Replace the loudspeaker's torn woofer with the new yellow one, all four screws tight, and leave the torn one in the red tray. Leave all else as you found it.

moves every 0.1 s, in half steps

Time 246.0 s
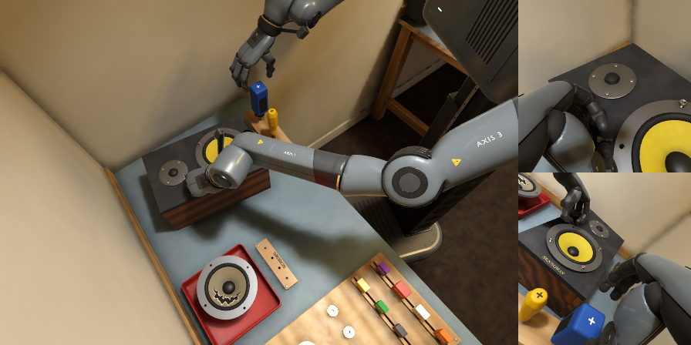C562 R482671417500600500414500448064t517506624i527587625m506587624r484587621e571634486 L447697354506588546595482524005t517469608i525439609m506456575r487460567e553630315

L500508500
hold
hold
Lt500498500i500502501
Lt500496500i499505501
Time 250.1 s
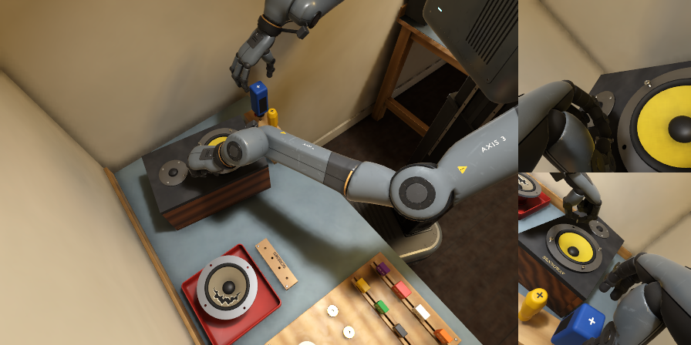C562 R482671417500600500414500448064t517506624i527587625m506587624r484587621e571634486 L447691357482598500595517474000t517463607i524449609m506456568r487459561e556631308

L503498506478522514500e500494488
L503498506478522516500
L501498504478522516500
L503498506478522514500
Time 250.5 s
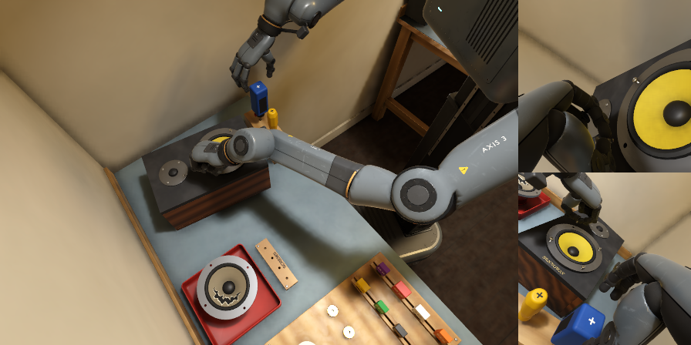C562 R482671417500600500414500448064t517506624i527587625m506587624r484587621e571634486 L447690357470594488586522455000t517463607i524449609m506456568r487459561e556631306

L503498506478522514500
L503500504480520514500
L500504502486514511500
L500510502493508507500
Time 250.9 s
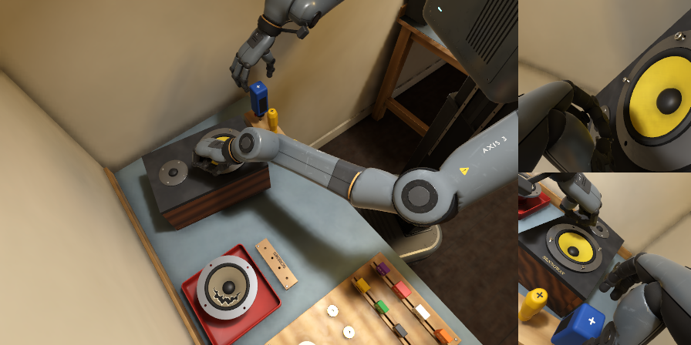C562 R482671417500600500414500448064t517506624i527587625m506587624r484587621e571634486 L447691358459589480578523441000t517463607i524449609m506456568r487459561e557631305

L500510502496504503500
L502508500
L500504500
hold
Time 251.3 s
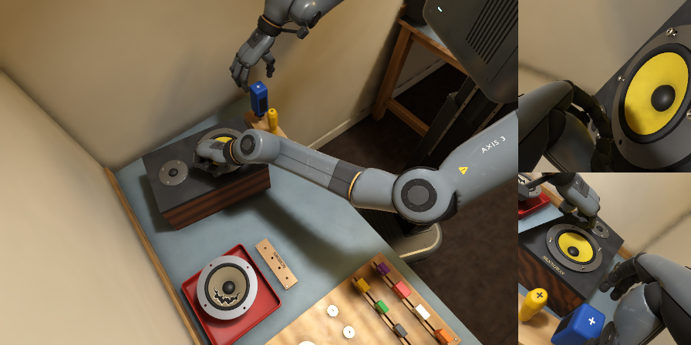C562 R482671417500600500414500448064t517506624i527587625m506587624r484587621e571634486 L447692358459589480577522440000t517463607i524449609m506456568r487459561e557632306

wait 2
L502502500
L504506501
L504508501
L504508499
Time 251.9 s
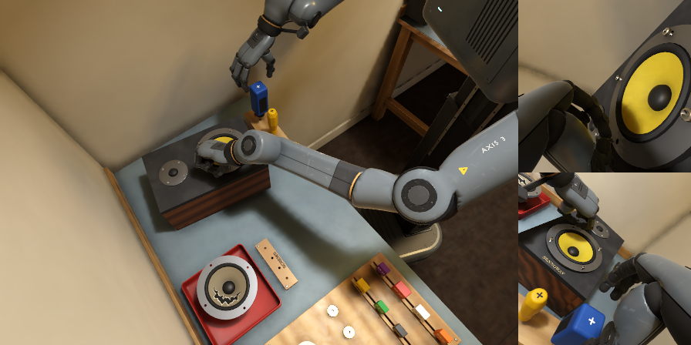C562 R482671417500600500414500448064t517506624i527587625m506587624r484587621e571634486 L447693358459589480577522440000t517463607i524449609m506456568r487459561e558632306

L502504500
hold
hold
hold
L500502500
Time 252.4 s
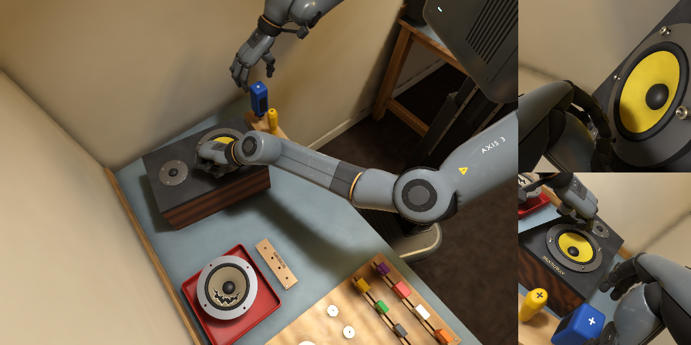C562 R482671417500600500414500448064t517506624i527587625m506587624r484587621e571634486 L447694358459589480577522440000t517463607i524449609m506456568r487459561e558633306

L500504500
L502504500
L502504500
hold
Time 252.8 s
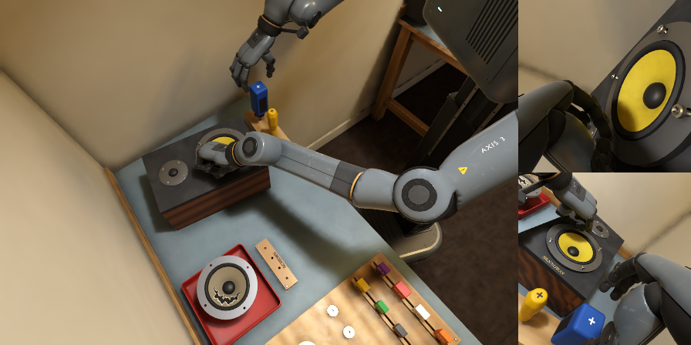C562 R482671417500600500414500448064t517506624i527587625m506587624r484587621e571634486 L448695358459589480577522440000t518463607i524449609m506456568r487459561e558633307

hold
L500500500
hold
L500500500498500502500
L502500502495500509500
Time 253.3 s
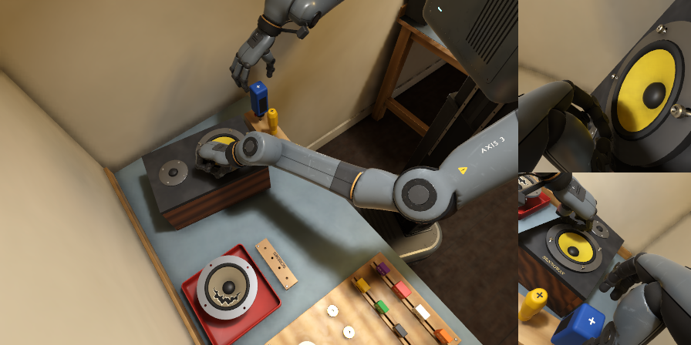C562 R482671417500600500414500448064t517506624i527587625m506587624r484587621e571634486 L447695358457588479577523440000t517463607i524449609m506456568r487459561e558633307

L504502501492500514500
L504502501489498518500
L504502501486498523500
L505502503486500523500
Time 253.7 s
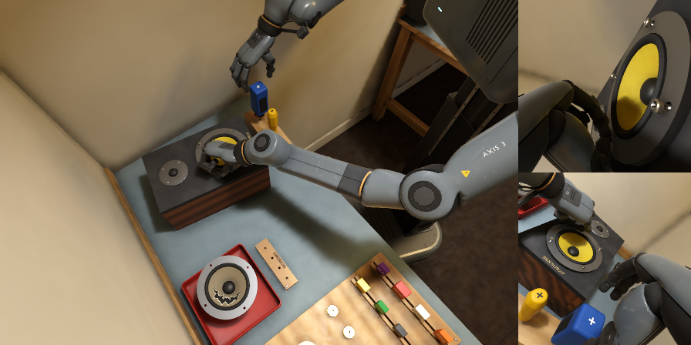C562 R482671417500600500414500448064t517506624i527587625m506587624r484587621e571634486 L448694358445579471574529439000t517463607i524449609m506456568r487459561e564639311

L504502501486500523500e519520517
L504504501486498523500t500498500i500504498
L504504501486498523500t500497500m500500499
L505504503487500520500t500497499r500499499
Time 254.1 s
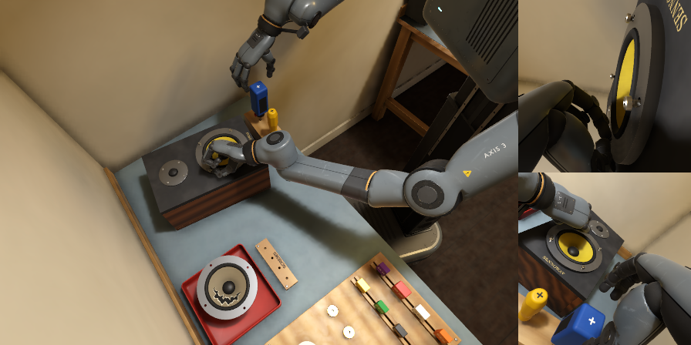C562 R482671417500600500414500448064t517506624i527587625m506587624r484587621e571634486 L448694359433565463569534436000t517463608i524449609m506456568r487459561e567642314

L502504502491500516500t501496499m500500498r500499498
L502504502493500509500i500504497m500500498
Lt501496498
L500504500r500500499
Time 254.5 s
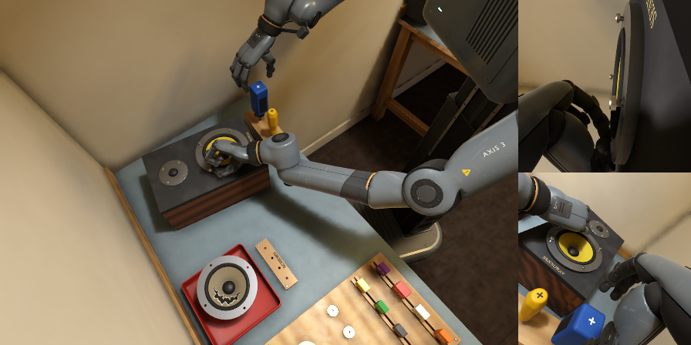C562 R482671417500600500414500448064t517506624i527587625m506587624r484587621e571634486 L448694359430559461567536435000t517462607i524451607m506456566r487458559e567642315

hold
Li500503500
hold
hold
Li500501499
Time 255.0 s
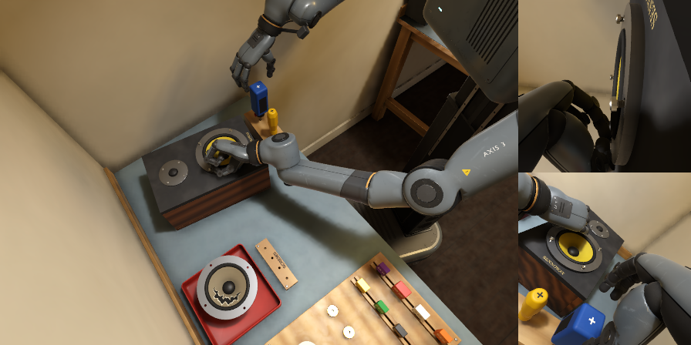C562 R482671417500600500414500448064t517506624i527587625m506587624r484587621e571634486 L448694359430559461567536435000t517462607i524451608m506456566r487458558e567642315

L500502498t500501499i500497500m500500503r500501503
L502502500t500505500i501490501m500500506r500501505
L502500500t500507500i501488501m500500506r500501505
L502496502t500507501i501488501m500500506r500500506
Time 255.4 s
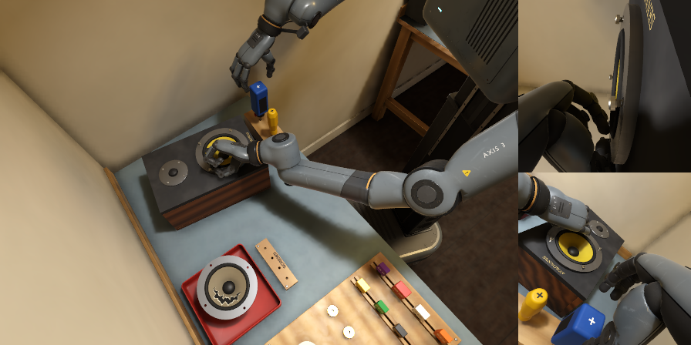C562 R482671417500600500414500448064t517506624i527587625m506587624r484587621e571634486 L449694359430559461567536435001t517466607i525441608m506456571r487459563e567642315

L504494501i501494501m500500504r500501504
L507492503
L509488503
L507480503i500501500
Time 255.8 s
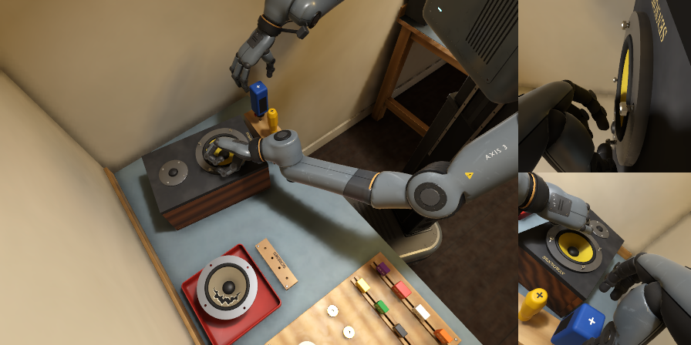C562 R482671417500600500414500448064t517506624i527587625m506587624r484587621e571634486 L450692360430559461567536435007t517470608i525437609m506456575r487460566e569643314

L504476501502498500500t501500500
L500480500509494492500
L498488498514490485500t500499500
L498494498519486481500
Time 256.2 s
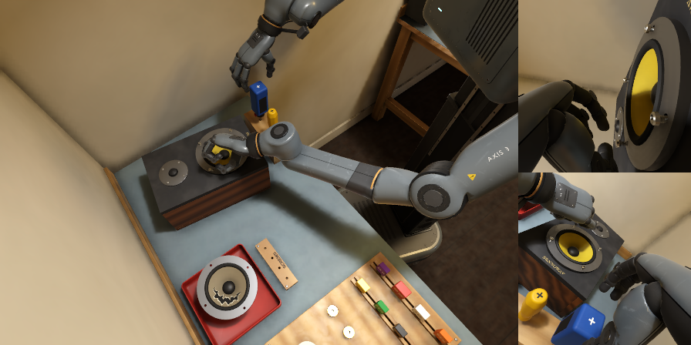C562 R482671417500600500414500448064t517506624i527587625m506587624r484587621e571634486 L450688360436567462573536441006t517470608i525438609m506456575r487460566e570645314

L498496498523484478500
L498498498524482476500
L496498499522482476500
L496500499522484476500
